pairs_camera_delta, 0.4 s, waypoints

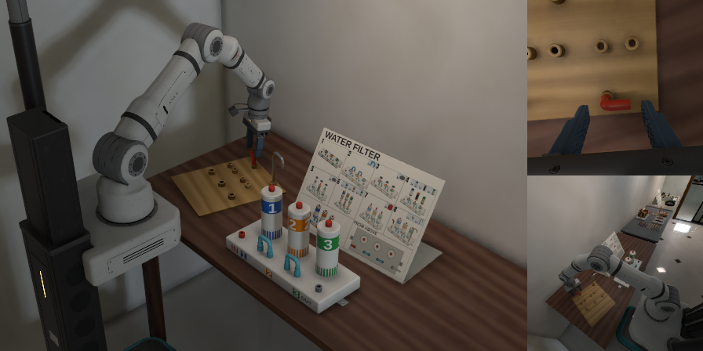R -33 -88 2561, -11 87 48, -44 -47 76, 56. Base. Camera 1375, 0 -84 -54

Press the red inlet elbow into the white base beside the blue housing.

position x=-2 y=+22 z=+13 rotation rx=+0.1 ry=-0.4 rz=-0.3 grip=-40 | base forward=+0 left=+0 turn_left=+0.0
